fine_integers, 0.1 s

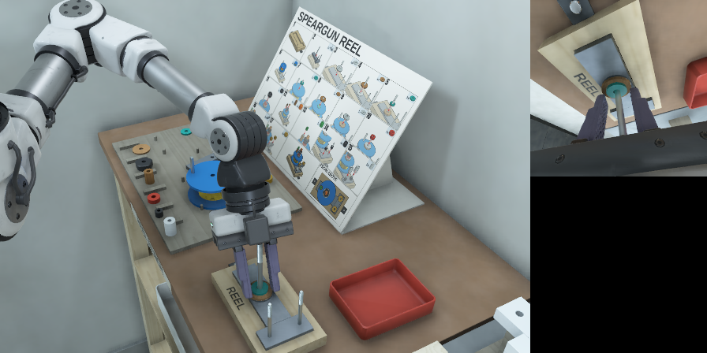R 532 -201 909, -14 -41 -90, 93 -37 2, 32. Base. Camera 191 -638 1503, 51 64 -58, 78 -62 0
53198,-20099,90862,23466,15852,-5163,3154,0,0,0

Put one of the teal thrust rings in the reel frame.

53196,-20111,91534,23486,15856,-5104,3851,6,0,-1
